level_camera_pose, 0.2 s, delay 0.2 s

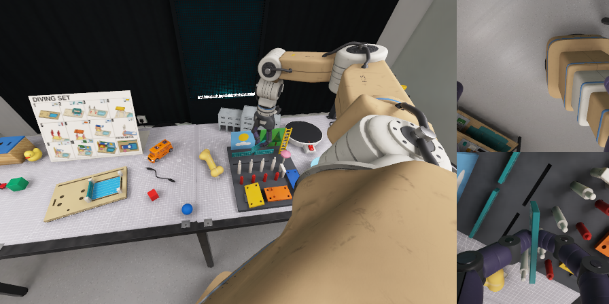R 132 483 535, 0 100 0, 62 0 -78, 0, tips 0 -7 145, 0 8 146. L -523 248 -107, 0 100 0, 64 0 77, 126, tips 0 75 146, 0 -74 147. Base. Head -50 45. Camera 1383, 0 71 71, 100 0 0
R533621384500600500562500422000t500500500i500500500 L369562223500600500564500577126t500500500i500500500 B500500500 E500500

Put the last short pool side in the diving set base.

R528620382500600500582500443000t500530480i500456465 E501500
